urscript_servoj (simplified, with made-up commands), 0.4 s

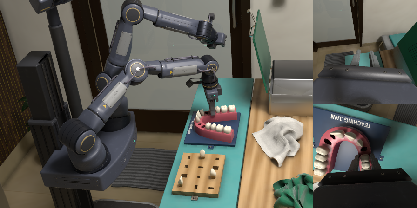R joints 121 -84 128 41 37 81 13, 501 216 61, 1 0 -100, -30 95 0, 34. L joints -20 24 -41 89 120 -53 91, 504 513 237, 17 74 -64, 97 -23 0, 27. Torso joints 449. Base. Camera 817 -1501 1195, -27 81 -52, 96 24 -12
right: servoj([2.1113, -1.4616, 2.2392, 0.7081, 0.6486, 1.4073, 0.2323])
right: rq_move(176)
left: servoj([-0.3517, 0.4175, -0.7240, 1.5489, 2.0885, -0.9215, 1.5868])
left: rq_move(193)
set_torso([0.449])
set_base([0.000, 0.000, 0.0000])

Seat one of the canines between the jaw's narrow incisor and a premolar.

right: servoj([2.1105, -1.4490, 2.2328, 0.6958, 0.6466, 1.4313, 0.2401])
set_base([0.000, 0.000, -0.0005])
